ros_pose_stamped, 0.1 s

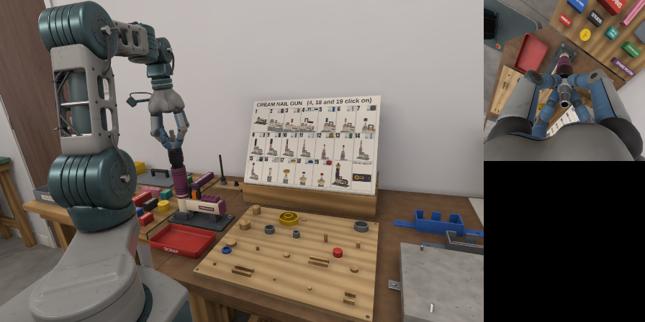R 542 162 252, 0 0 -100, 95 -31 0, 21, tips 0 -19 158, 21 0 157, 0 21 157, -20 0 157. Base. Camera -156 -351 446, 88 37 -31, 35 -93 -11
pose: {position: {x: 0.5424, y: 0.1616, z: 0.2525}, orientation: {x: 0.809, y: 0.587, z: 0.000, w: 0.001}}
gripper: {position: 0.0213}
thumb: {thumb_x: 0.0000, thumb_y: -0.0195, thumb_z: 0.1577}
index: {index_x: 0.0205, index_y: 0.0000, index_z: 0.1568}
middle: {middle_x: 0.0000, middle_y: 0.0208, middle_z: 0.1574}
ring: {ring_x: -0.0198, ring_y: 0.0000, ring_z: 0.1572}
base: {forward: 0.0000, left: 0.0000, turn_left: 0.000}

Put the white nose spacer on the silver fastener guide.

pose: {position: {x: 0.5424, y: 0.1613, z: 0.2510}, orientation: {x: 0.809, y: 0.587, z: 0.001, w: 0.001}}
gripper: {position: 0.0062}
thumb: {thumb_x: 0.0000, thumb_y: -0.0111, thumb_z: 0.1535}
index: {index_x: 0.0095, index_y: 0.0010, index_z: 0.1518}
middle: {middle_x: 0.0000, middle_y: 0.0078, middle_z: 0.1512}
ring: {ring_x: -0.0078, ring_y: 0.0010, ring_z: 0.1521}
